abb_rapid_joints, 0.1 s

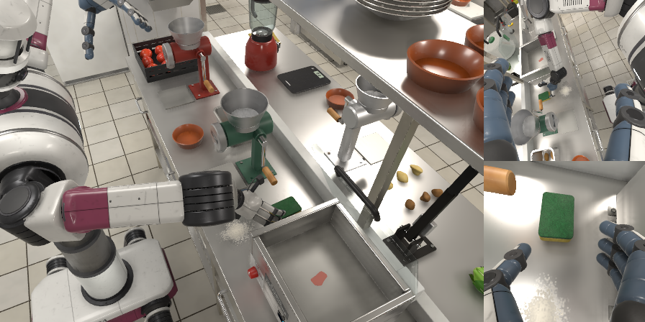R joints 105 28 33 109 23 50 21, 602 -207 88, 71 -2 -70, 16 -97 19, 86, tips 0 -53 145, 23 51 147, 0 51 146, -23 50 147. L joints 145 55 86 118 -26 -56 40, 306 45 615, 5 -82 -57, -87 25 -43, 126, tips 0 76 145, 23 -74 147, 0 -74 147, -23 -74 147. Torso joints 338. Camera 248 -773 1020, 29 62 -73, 91 -42 0
T_ROB_R: MoveAbsJ [105.0,28.0,33.4,109.3,22.5,50.0,20.7], vmax, fine, tool0;
T_ROB_R: g_MoveTo 85.8;
T_ROB_R: Set_thumb [0.0,-52.6,145.0];
T_ROB_R: Set_index [23.0,50.5,146.7];
T_ROB_R: Set_middle [0.0,50.8,146.5];
T_ROB_R: Set_ring [-23.0,50.5,146.6];
T_ROB_L: MoveAbsJ [145.3,54.8,85.6,118.1,-25.7,-56.3,40.4], vmax, fine, tool0;
T_ROB_L: g_MoveTo 126.1;
T_ROB_L: Set_thumb [0.0,75.7,144.9];
T_ROB_L: Set_index [23.0,-74.1,146.5];
T_ROB_L: Set_middle [0.0,-74.1,146.5];
T_ROB_L: Set_ring [-23.0,-74.1,146.5];
Set_torso [337.5];

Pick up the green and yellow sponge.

T_ROB_R: MoveAbsJ [104.8,28.7,33.8,107.2,24.0,46.0,20.4], vmax, fine, tool0;
T_ROB_R: g_MoveTo 86.2;
T_ROB_R: Set_thumb [0.0,-52.9,145.0];
T_ROB_R: Set_index [23.0,50.8,146.7];
T_ROB_R: Set_middle [0.0,51.1,146.4];
T_ROB_R: Set_ring [-23.0,50.7,146.6];
